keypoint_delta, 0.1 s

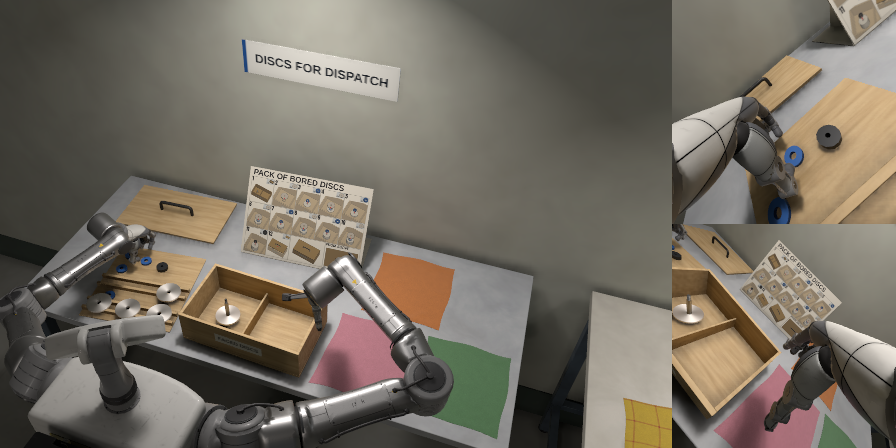R -23 1307 1075, 0 100 0, 3 0 100, 104, tips 9 -10 133, 25 112 135, 6 113 135, -11 113 131. L -607 1496 1449, 3 100 -1, -40 0 -92, 30, tips 14 -19 122, 17 -83 124, 6 -47 81, -11 -44 71. Base. Camera 1539, 1 68 73, 100 -2 0

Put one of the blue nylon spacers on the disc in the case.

R500500500 L494507503514498499510498490t500500500i500500500m500500500r500500500 B500500500
